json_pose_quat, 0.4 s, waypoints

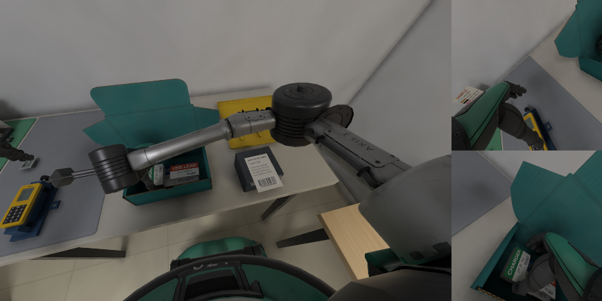R 384 163 63, 0 0 -100, 100 8 0, 83, tips 15 -3 124, 21 95 125, 4 96 125, -13 96 122, -27 96 107. L 358 442 150, 0 0 -100, -100 0 0, 96, tips 15 12 123, 21 -106 124, 4 -106 125, -13 -107 122, -28 -104 102. Base. Head -9 47. Camera 136 -13 475, 57 -11 -81, -16 -99 2
{"right": {"position": [0.384, 0.163, 0.063], "rotation": [0.001, 0.680, 0.734, 0.002], "gripper": 0.083, "thumb": [0.015, -0.003, 0.124], "index": [0.021, 0.095, 0.125], "middle": [0.004, 0.096, 0.125], "ring": [-0.013, 0.096, 0.122], "little": [-0.027, 0.096, 0.107]}, "left": {"position": [0.358, 0.442, 0.150], "rotation": [0.001, 0.707, -0.707, 0.000], "gripper": 0.096, "thumb": [0.015, 0.012, 0.123], "index": [0.021, -0.106, 0.124], "middle": [0.004, -0.106, 0.125], "ring": [-0.013, -0.107, 0.122], "little": [-0.028, -0.104, 0.102]}, "base": [0.000, 0.000, 0.000], "head": [-0.159, 0.814]}

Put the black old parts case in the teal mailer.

{"right": {"position": [0.384, 0.111, 0.113], "rotation": [0.000, 0.683, 0.731, 0.003], "gripper": 0.084, "index": [0.021, 0.096, 0.125], "ring": [-0.013, 0.096, 0.121], "little": [-0.028, 0.097, 0.106]}, "left": {"position": [0.357, 0.442, 0.151]}}
